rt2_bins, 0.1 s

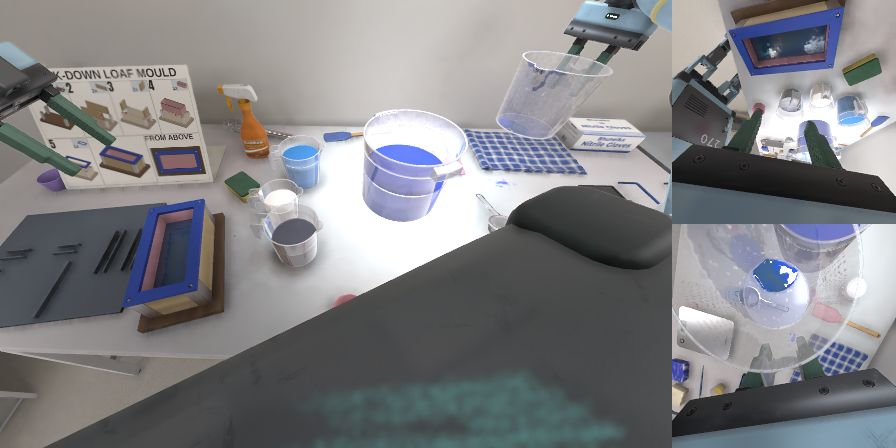R 391 -686 293, -4 22 -98, 100 8 -2, 35. L 541 158 300, -28 -45 -85, 84 -54 1, 59. Base. Head -26 52. Camera 121 -34 504, 56 -27 -79, -44 -90 0

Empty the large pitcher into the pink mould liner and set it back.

0 128 128 128 128 128 128 196 128 128 128 128 128 128 118 122 116 125 128 128
